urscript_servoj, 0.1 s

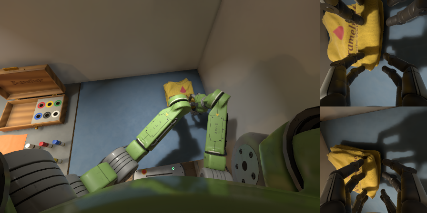R joints 15 -36 46 96 162 101 -50, 446 -239 73, 41 12 -90, -91 -5 -42, 42, tips 19 -29 147, 18 29 147, -18 29 147, -18 -29 147. L joints -50 -14 51 65 14 -99 82, 441 -129 72, 43 -8 -90, -90 -5 -42, 41, tips 18 29 147, 18 -29 147, -18 -29 147, -18 29 147. Torso joints 739. Base. Head -6 63. Camera 94 -7 785, 45 -4 -89, -10 -100 0
servoj([0.2663, -0.6260, 0.8100, 1.6676, 2.8251, 1.7668, -0.8678]) # right
rq_move(170) # right
set_thumb([0.019, -0.029, 0.147]) # right
set_index([0.018, 0.029, 0.147]) # right
set_middle([-0.018, 0.029, 0.147]) # right
set_ring([-0.018, -0.029, 0.147]) # right
servoj([-0.8781, -0.2369, 0.8828, 1.1400, 0.2451, -1.7200, 1.4249]) # left
rq_move(171) # left
set_thumb([0.018, 0.029, 0.147]) # left
set_index([0.018, -0.029, 0.147]) # left
set_middle([-0.018, -0.029, 0.147]) # left
set_ring([-0.018, 0.029, 0.147]) # left
set_torso([0.739])
set_base([0.000, 0.000, 0.0000])
set_head([-0.0995, 1.0990])

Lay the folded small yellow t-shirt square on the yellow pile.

servoj([0.2695, -0.6337, 0.8110, 1.6745, 2.8255, 1.7680, -0.8716]) # right
set_index([0.018, 0.028, 0.147]) # right
servoj([-0.8810, -0.2393, 0.8849, 1.1417, 0.2457, -1.7229, 1.4285]) # left
rq_move(172) # left
set_thumb([0.018, 0.028, 0.147]) # left
